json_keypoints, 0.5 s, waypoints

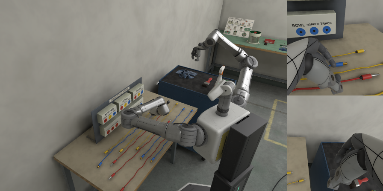R 595 -354 462, 5 16 -99, 96 -29 0, 9, tips 17 32 122, 18 69 124, 6 47 80, -10 43 72. L 620 -6 53, 23 -51 -83, -91 -42 1, 10, tips 17 -32 123, 18 -69 124, 7 -47 80, -11 -43 71. Base. Camera -469 951 1171, 67 -50 -54, -59 -80 1
{"right": {"points": [589.2, -373.7, 580.6, 581.3, -349.7, 462.3, 609.4, -358.4, 462.4], "thumb": [16.7, 32.4, 122.0], "index": [18.0, 69.4, 123.5], "middle": [6.4, 46.7, 80.3], "ring": [-10.5, 43.3, 71.7]}, "left": {"points": [592.5, 55.3, 152.2, 606.3, -12.2, 52.8, 633.6, 0.4, 52.5], "thumb": [16.6, -32.1, 122.7], "index": [18.1, -69.4, 124.0], "middle": [7.0, -47.4, 80.0], "ring": [-10.6, -43.4, 71.0]}, "base": [0.0, 0.0, 0.000]}

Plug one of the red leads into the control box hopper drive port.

{"right": {"points": [589.1, -373.9, 580.5, 581.4, -350.0, 462.3, 609.3, -358.6, 462.3], "thumb": [16.6, 32.6, 122.0], "index": [17.9, 68.9, 123.4], "middle": [6.2, 47.2, 80.1], "ring": [-10.5, 43.3, 71.8]}, "left": {"points": [595.8, 0.2, 138.3, 607.8, -70.9, 41.2, 635.7, -59.8, 41.2], "thumb": [16.6, -32.0, 123.0], "index": [18.0, -69.2, 124.0], "middle": [7.0, -47.5, 80.2], "ring": [-10.8, -43.9, 71.1]}, "base": [-0.1, 0.0, 0.000]}
